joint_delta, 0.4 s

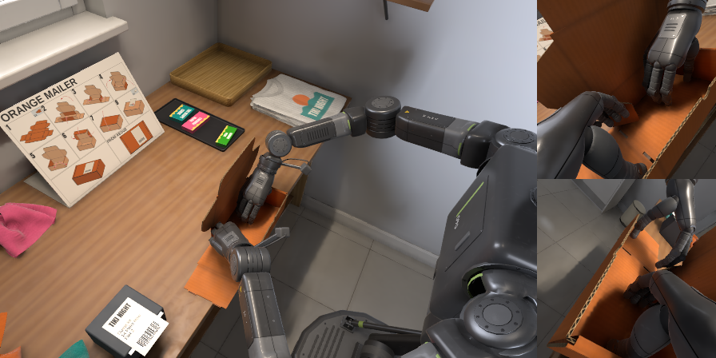R joints 73 23 -92 64 112 -51 -68, 535 -44 18, 9 1 -100, -5 100 1, 63, tips 15 8 124, 21 86 125, 4 86 125, -12 86 122, -26 85 110. L joints 50 44 -66 99 50 -40 36, 513 103 46, 4 -32 -95, -91 39 -17, 72, tips 15 -4 124, 21 -90 125, 4 -92 125, -12 -90 122, -28 -92 108. Torso joints 346. Base. Camera 271 552 856, 25 -64 -73, -88 -47 10

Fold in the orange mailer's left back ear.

R495498496495497501496485t501503500i501496500m500500500r500500500l499501500 L593607473550710444375499t500500500i500501500m500500501r500500500 B500500500
